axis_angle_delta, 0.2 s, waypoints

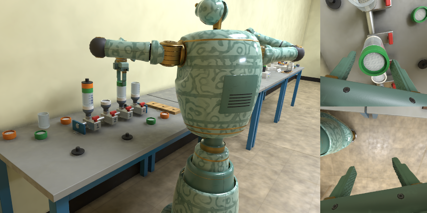R 318 -400 318, 0 0 -100, 74 -68 0, 73. L 451 366 225, 0 0 -100, -99 -13 0, 70. Base. Camera -957 713 542, 88 -38 -30, -38 -92 5

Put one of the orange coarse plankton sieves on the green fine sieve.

right position: 0.0 0.0 0.0
left position: 1.6 0.6 3.5; rotation: -0.05 -0.24 0.97 0.3; gripper: 7.3
base: 0.0 0.0 0.0
